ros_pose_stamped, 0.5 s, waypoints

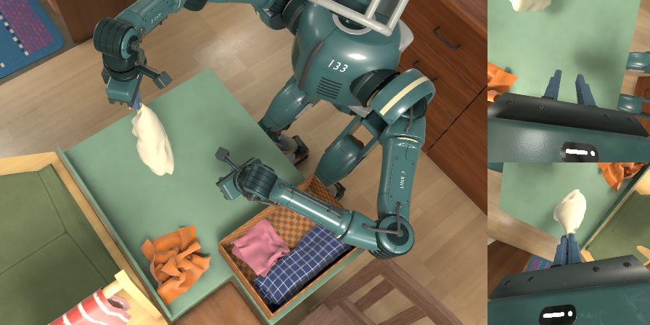R 562 -116 334, 0 0 -100, 74 68 0, 2. L 443 70 109, 0 -52 -86, -100 -2 1, 29. Base. Camera 734 437 1212, -28 -31 -91, -79 61 4
right_pose: {position: {x: 0.5621, y: -0.1156, z: 0.3344}, orientation: {x: 0.401, y: 0.916, z: 0.000, w: 0.001}}
right_gripper: {position: 0.0019}
left_pose: {position: {x: 0.4429, y: 0.0695, z: 0.1087}, orientation: {x: 0.688, y: -0.674, z: 0.186, w: 0.193}}
left_gripper: {position: 0.0287}
base: {forward: 0.0000, left: 0.0000, turn_left: 0.000}

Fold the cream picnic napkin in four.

right_pose: {position: {x: 0.5687, y: -0.1082, z: 0.3154}, orientation: {x: 0.249, y: 0.968, z: 0.000, w: 0.000}}
right_gripper: {position: 0.0000}
left_pose: {position: {x: 0.4389, y: 0.0783, z: 0.1096}, orientation: {x: 0.706, y: -0.683, z: 0.128, w: 0.136}}
